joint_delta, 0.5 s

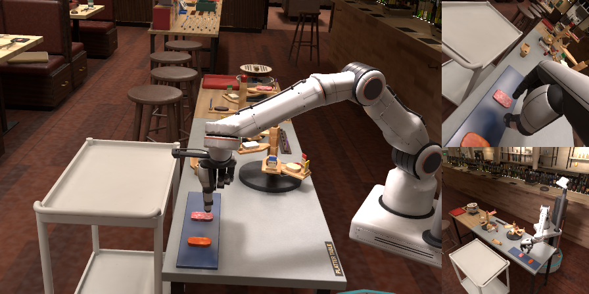R joints -54 41 70 -67 102 85, 546 433 99, 1 -1 -100, 57 -82 1, 23, tips 21 35 176, 22 98 178, 9 62 106, -14 57 94, -30 55 85. Torso joints 413. Base. Camera -89 1497 789, 45 -80 -39, -86 -51 5

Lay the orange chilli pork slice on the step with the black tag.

R445652287468639476501t500500500i500500500m500500500r500500500l500500500 B500500500
